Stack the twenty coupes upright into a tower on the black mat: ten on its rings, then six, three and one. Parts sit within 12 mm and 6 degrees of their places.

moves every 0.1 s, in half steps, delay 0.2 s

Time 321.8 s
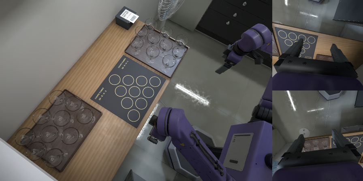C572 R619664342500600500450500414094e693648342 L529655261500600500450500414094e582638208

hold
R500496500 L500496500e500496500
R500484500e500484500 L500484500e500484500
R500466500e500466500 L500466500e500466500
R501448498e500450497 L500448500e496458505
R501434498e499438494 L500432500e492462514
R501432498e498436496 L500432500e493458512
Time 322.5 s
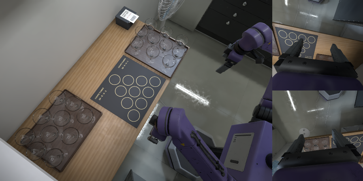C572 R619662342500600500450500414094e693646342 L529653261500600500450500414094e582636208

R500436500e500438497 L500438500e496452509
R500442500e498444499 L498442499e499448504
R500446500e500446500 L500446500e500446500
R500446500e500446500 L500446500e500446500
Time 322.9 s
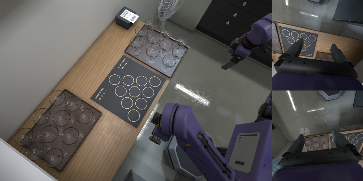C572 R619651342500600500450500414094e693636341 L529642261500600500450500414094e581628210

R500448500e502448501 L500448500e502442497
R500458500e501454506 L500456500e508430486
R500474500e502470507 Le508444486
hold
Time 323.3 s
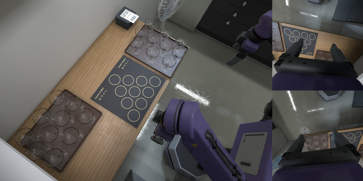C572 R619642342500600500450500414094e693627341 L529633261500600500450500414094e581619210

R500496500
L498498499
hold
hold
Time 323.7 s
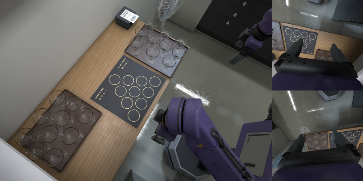C572 R619639342500600500450500414094e693623342 L529630261500600500450500414094e582612208

hold
B499500503
B496500514
B492500531
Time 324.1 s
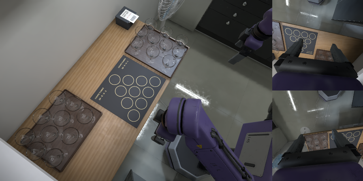C572 R619639342500600500450500414094e693623342 L529630260500600500450500414094e582612208

R499498494 B488499549
L500498490 B485499561
B484499566
R500498497 B484499564
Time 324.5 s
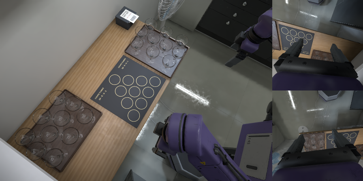C572 R612639337500600500457500410094e686623342 L528630248500600500457500410094e586612200

B486499557
B489499544
B493500527
L499502504 B499500509
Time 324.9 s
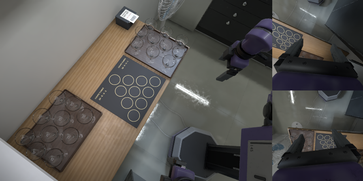C572 R597638320500600500474500403094e669623340 L532630217500600500474500403094e597612181

R501502506 L500500507 B509500498
B521500492
B533500490
B544499487
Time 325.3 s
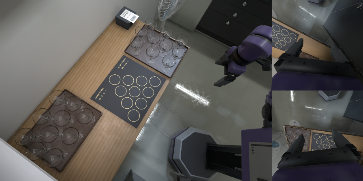C572 R594638316500600500479500402094e664623339 L533629211500600500479500402094e599612178

R491502498 L490506500 B553499485
B560499483
B565499483
B567499481
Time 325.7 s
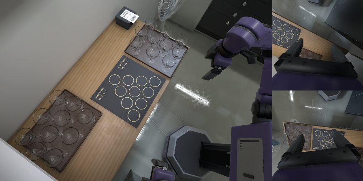C572 R581638324500600500475500403094e652623344 L515630221500600500475500403094e581612185

B566499481
B563499481
B558499483
B550499485
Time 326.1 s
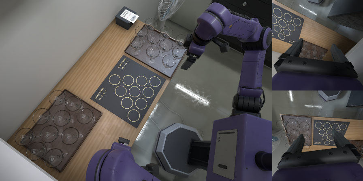C572 R559639336500600500470500405094e632623352 L488630237500600500470500405094e553612197

B540499488
B528500493
B516500497
B505500496
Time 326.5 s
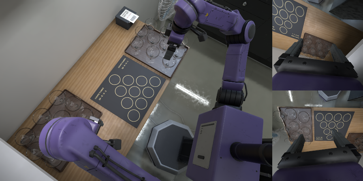C572 R543639347500600500465500406094e617623359 L468630251500600500465500406094e531612208

B499500487
L507496498 B497500473
R505500504 L505498504 B496500457
R502502507 B495500444
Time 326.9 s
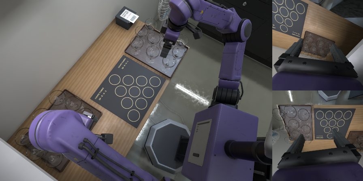C572 R542639349500600500464500407094e616623360 L465630254500600500464500407094e527612211

L501500506 B494500435
L503498502 B494500429
R504498498 B493500425
B493500424
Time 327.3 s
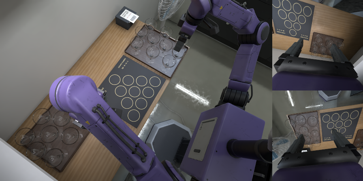C572 R562639358500600500450500413094e636623357 L472630275500600500450500413094e526612223

B493500427
B494500434
B495500443
B496500454
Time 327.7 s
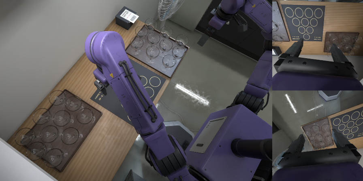C572 R592639364500600500433500426094e665623348 L486630303500600500433500426094e528613241

B497500468
L495500496 B498500484
R494500498
hold
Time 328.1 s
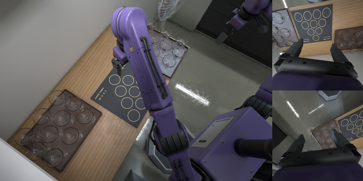C572 R612639365500600500423500436094e681623338 L499630320500600500423500436094e531613252

hold
hold
hold
L501500498
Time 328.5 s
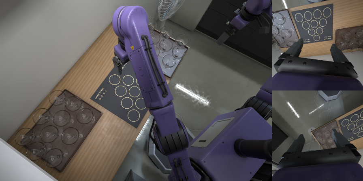C572 R613639364500600500422500437094e682623338 L499630320500600500422500437094e531613252

hold
hold
hold
hold
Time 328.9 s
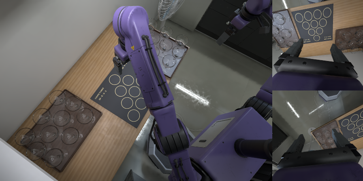C572 R613639364500600500422500437094e682623338 L499630320500600500422500437094e531612251

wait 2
L503502502501498498500
L507506508504496495500
L513510512506494489500
L518514519509492484500
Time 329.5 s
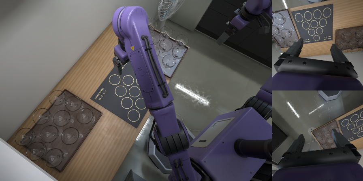C572 R613639364500600500423500437094e682623338 L499630320500600500423500437094e531612251

L524518525512488481500
L529522532515484476500
L535524536516482472500
L538524543520478467500
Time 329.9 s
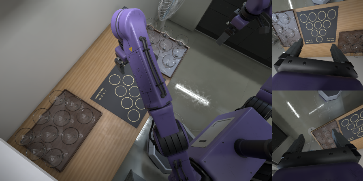C572 R613639364500600500423500437094e682623338 L502632323507600504426509433094e530612251

L540524550522474464500
L539524554523468462500
L536522559524462458500e494488481
L530520563525458456500
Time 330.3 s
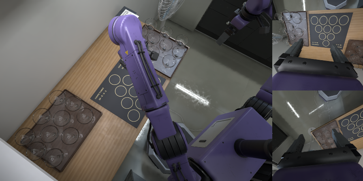C572 R613639364500600500423500437094e682623338 L508636329523596516438528427094e528611248

L522518567526452455500
L514516568528448453500
L500516567528442453500
L485518564526436452500
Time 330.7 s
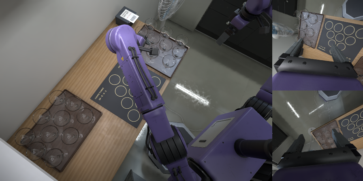C572 R613639364500600500422500437094e682623338 L514640340540585536465550421094e527609245

L470520557525430454500
L453528550522424454500
L438536539520420457500e485490464
L422546524516416459500e483490462
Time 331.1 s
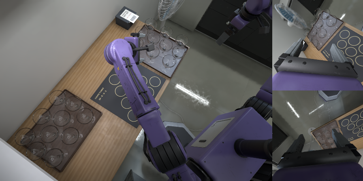C572 R613639364500600500423500437094e682623338 L513643351543566562509565424094e525607241

L411558506512412461500e483492462
L401572486508410463500e486490462
L396584462502408467500e488492463
L396596439497406470500e489492464
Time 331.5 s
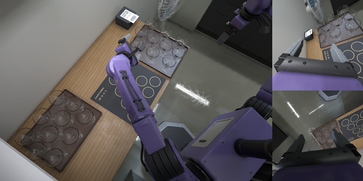C572 R613639364500600500423500437094e682623338 L502650356523550583556563446094e523606235

L398598419493404472500e489492464
L402590404494404475500e490494467
L410572397498404476500e491494468
L416554392504406478500e493496470
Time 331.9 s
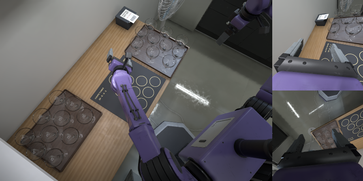C572 R613639364500600500423500437094e682623338 L485665348487550586586550485094e520605229

L424536391510408480500e493496472
L433520392515410484500e492498474
L443508392520414487500e492498474
L453504392520418490500e491500476
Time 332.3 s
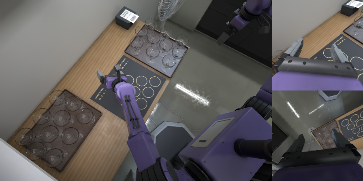C572 R613639364500600500423500437094e682623338 L470675331451553570587537533094e518604223

L462502394523422492500e492500477
L472498397524428495500e493502480
L482496401524432498500e494502481
L490494407522438501500e493502482
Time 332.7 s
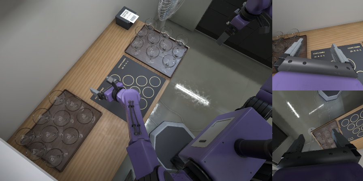C572 R613639364500600500422500437094e682623338 L461676314427551546564525573094e516604219

L495494414520444503500e494502485
L499494422520450503500e494502485
L500496430518456503500e494502488
L503496440518464503500e496502489
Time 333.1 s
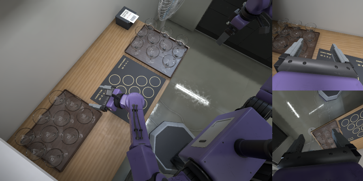C572 R613639364500600500423500437094e682623338 L459676298415547524533513593094e515604215

L504496451515470504500e498502493
L504496461510476503500e498502493
L504496471508482503500e500502497
L502498481504488501500e498500499
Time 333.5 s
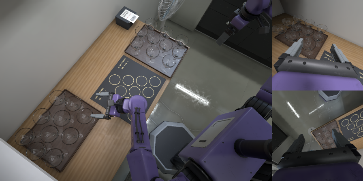C572 R613639364500600500422500437094e682623338 L459675287410544509512503599094e514605212

Le499500502
hold
L501500498500498500500
hold
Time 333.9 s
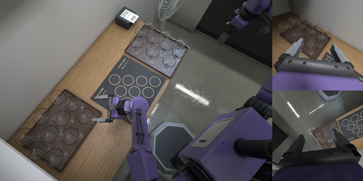C572 R613639364500600500422500437094e682623338 L460675283410543503504500600094e514605212

hold
hold
R500502500501498498500
R495510504506490495500
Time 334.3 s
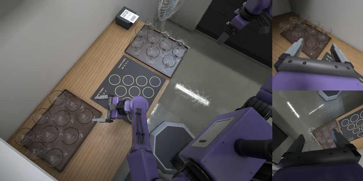C572 R613639364500600500423500437094e682623338 L460675283410543502503500600094e514605212

R488526513515472486500
R476548522526448472500e472500511
R464566531537422458500e458502519
R449580534544396441500e444504525
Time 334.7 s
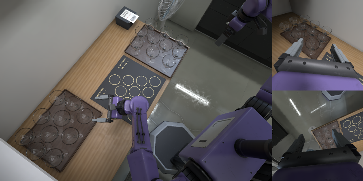C572 R612641365504600505429507430094e681622338 L460674283410543502503500600094e514605212

R435584534548374429500e434506528
R418586526549354414500e427512530
R399582512546342405500e422520531
R384576488546338399500e419526532
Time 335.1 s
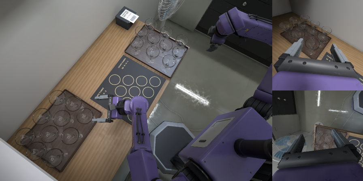C572 R603654371524589538488542410094e673623342 L460675283410543502503500600094e514605212

R373570462546344399500e420532530
R374562438545354406500e427538528
R383552422542370417500e436538522
R404542418538392433500e448534516
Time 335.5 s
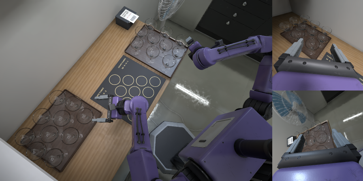C572 R584667370514561578581538456094e660626347 L460675283410543502503500600094e514605212

R428530426529418452500e462528511
R454520448520448470500e476520509
R476510472511472486500
hold
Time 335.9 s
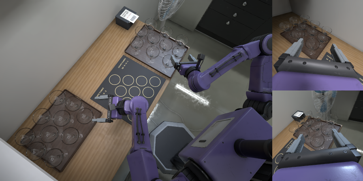C572 R569674357483544588598505517094e650631350 L460675283410543502503500600094e514605212

hold
L500500500
hold
hold
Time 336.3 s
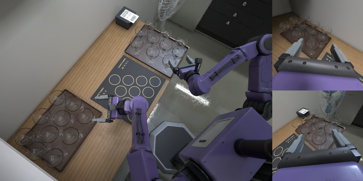C572 R567675355477542588597500525094e648633351 L460675283410543502503500600094e514605212

R496504495500500500460 L501508498500500500460
R494512488500502500460 L502518497500500500460
R489528482500506500460 L503536492500500500460
R490546477500510500482 L504550488500498500474
R490564477498512499500 L502568484
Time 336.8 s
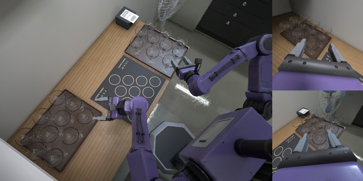C572 R566675354477542588597500525054e647633350 L460676283410543502503500600062e513605212

R492576481498514499500 L497576480500496500500
R494574491500514500500 L490572483
R497564498500510500500 L485558486
R499544502500506500500 L486538492
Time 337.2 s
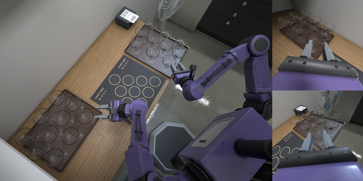C572 R565685351483542589598500519036e638634349 L460686281409542501501500600036e511608216

R502526504 L489522494
hold
R500504503
L499500502
